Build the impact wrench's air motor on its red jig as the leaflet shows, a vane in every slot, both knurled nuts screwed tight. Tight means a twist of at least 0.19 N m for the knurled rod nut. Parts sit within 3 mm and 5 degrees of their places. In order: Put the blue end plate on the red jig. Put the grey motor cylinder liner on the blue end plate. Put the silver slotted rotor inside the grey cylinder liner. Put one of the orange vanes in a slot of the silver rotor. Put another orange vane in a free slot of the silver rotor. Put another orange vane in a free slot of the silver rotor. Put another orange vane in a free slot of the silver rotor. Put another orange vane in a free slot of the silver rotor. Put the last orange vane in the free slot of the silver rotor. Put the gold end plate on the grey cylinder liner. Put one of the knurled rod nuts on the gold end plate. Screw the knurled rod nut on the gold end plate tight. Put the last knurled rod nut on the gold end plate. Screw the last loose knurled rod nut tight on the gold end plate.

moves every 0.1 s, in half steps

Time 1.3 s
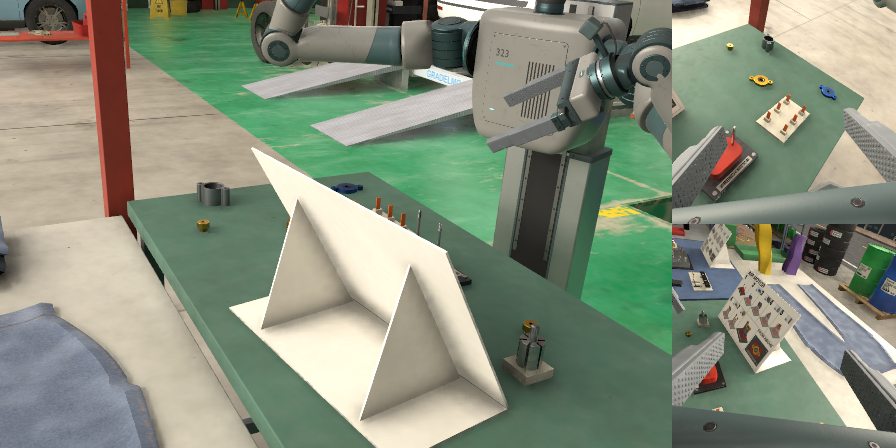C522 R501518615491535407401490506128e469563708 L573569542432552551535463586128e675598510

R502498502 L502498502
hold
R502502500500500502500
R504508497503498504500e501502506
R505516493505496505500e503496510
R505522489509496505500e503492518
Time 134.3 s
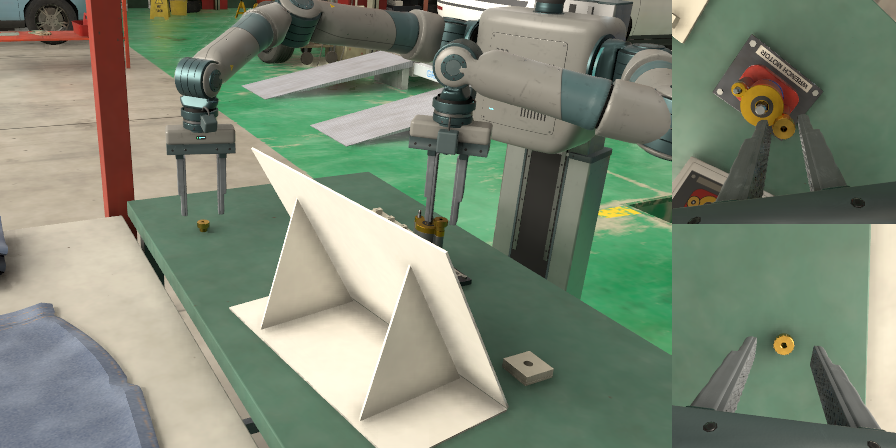C522 R439630572500600500403500477060e479541645 L550610527501600501596500471031e631557506

L502498500500528500479
L502500500500556500500
L502500502500576502500
L502500502500578502500
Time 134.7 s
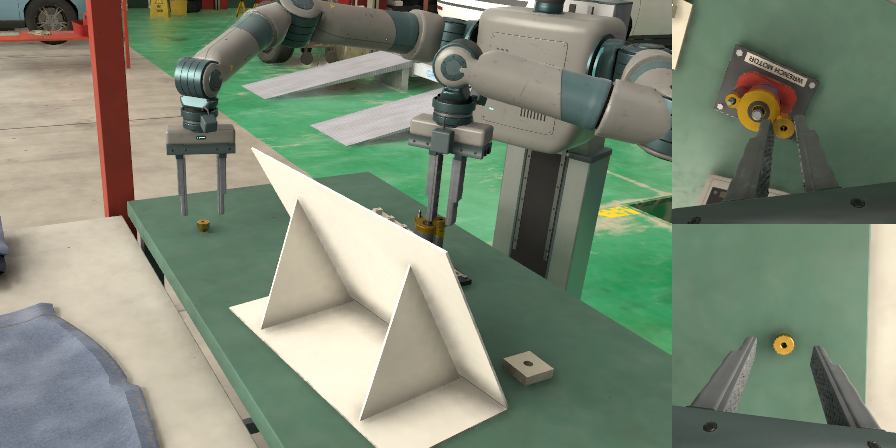C522 R439630572500600500403500477060e479541645 L550610527500600501583500444024e631557506

L502500502500556500500
L502498502500532500500
hold
hold
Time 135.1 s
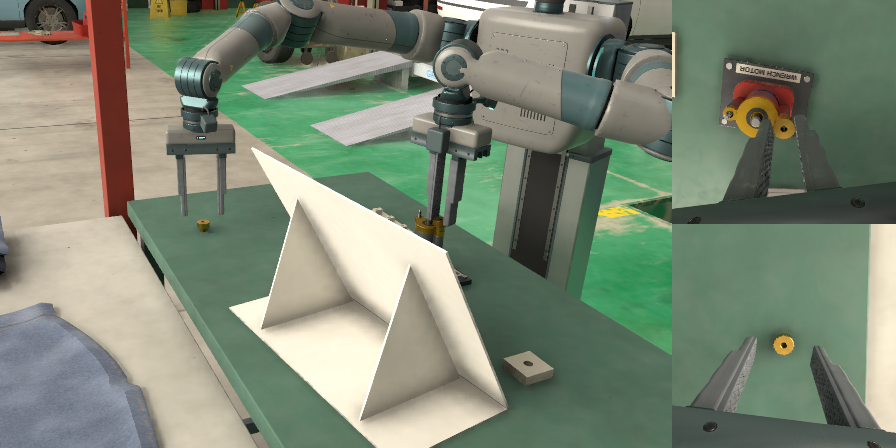C522 R439630572500600500403500477060e479541645 L550610527500600501571500429024e631557506

hold
L502498502500546500500
L502498502500584500500
L502498500500584500500
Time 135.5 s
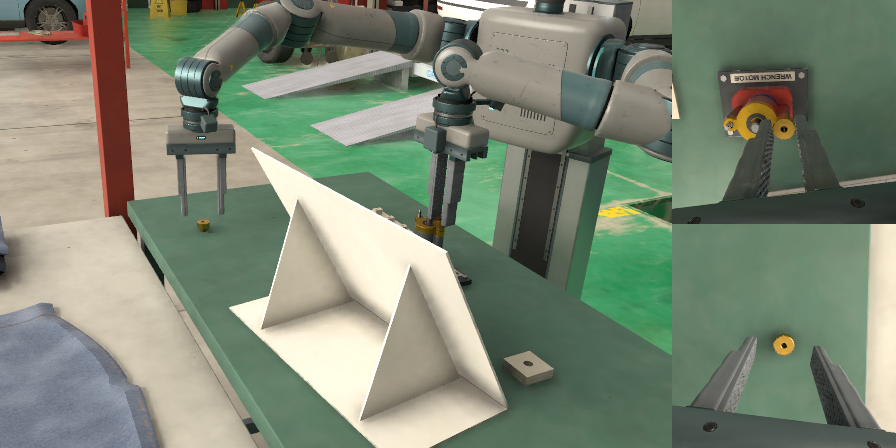C522 R439630572500600500403500477060e479541645 L550610527501600501548500412024e631557506

hold
hold
hold
hold
L502498502498528500500
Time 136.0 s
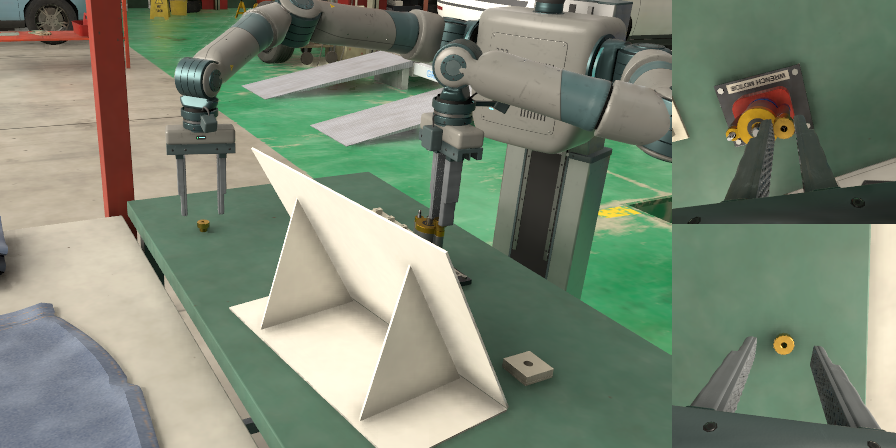C522 R439630572500600500403500477060e479541645 L550610527501600501536501407023e631557506

L502498502498554502500
L502498502500578502500
L502498502500580500500
L502498502500558500500
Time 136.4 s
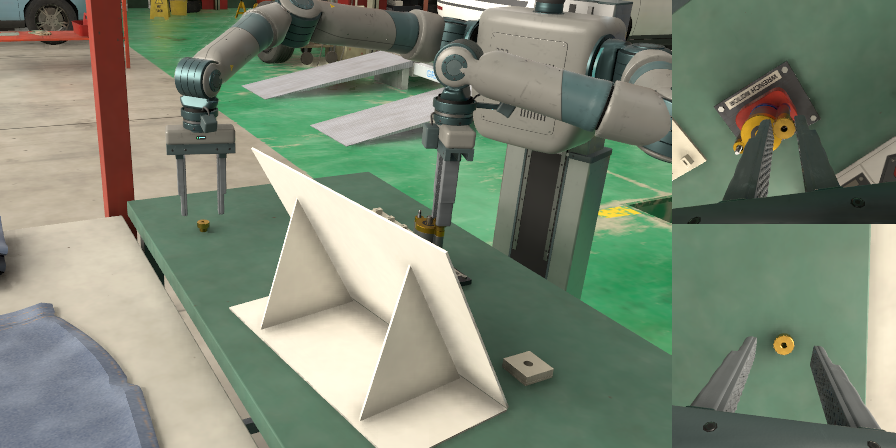C522 R439630572500600500403500477060e479541645 L550610527500600501502501400025e631557506

hold
L502498502500510500500
hold
hold
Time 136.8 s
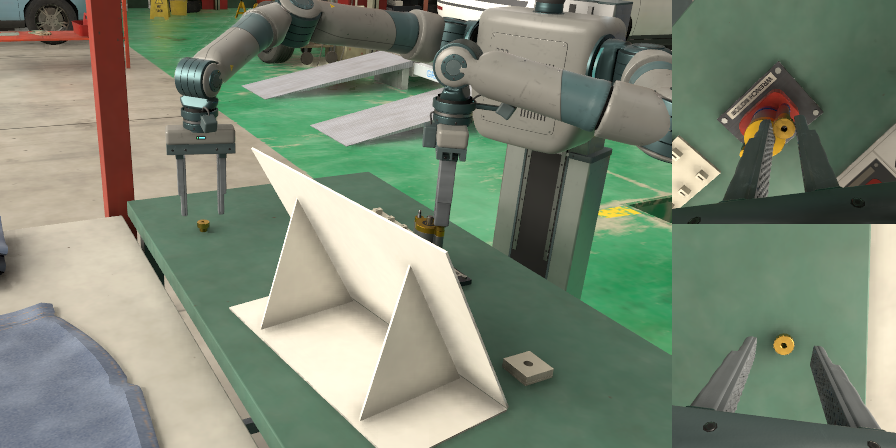C522 R439630572500600500403500477060e479541644 L550610527500600500488500401024e631557506

hold
L502498502500478500514
L502496502500454500507
L502496500500424500500
